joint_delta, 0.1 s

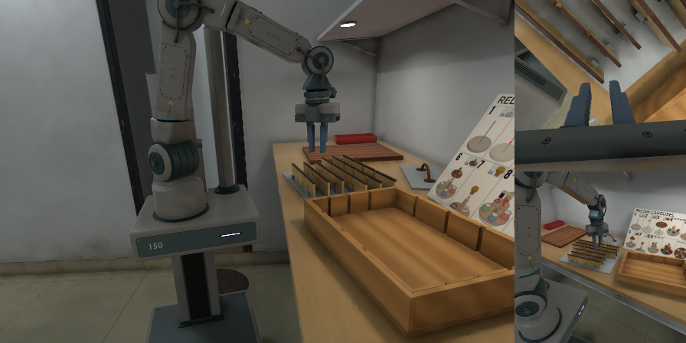R joints -41 8 38 113 -6 61 -54, 157 392 148, 0 0 -100, 70 72 0, 21. Torso joints 408. Base. Camera 900 85 313, -95 17 -27, 20 98 -6

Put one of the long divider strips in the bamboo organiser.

R468551519467460497471500 B500500500
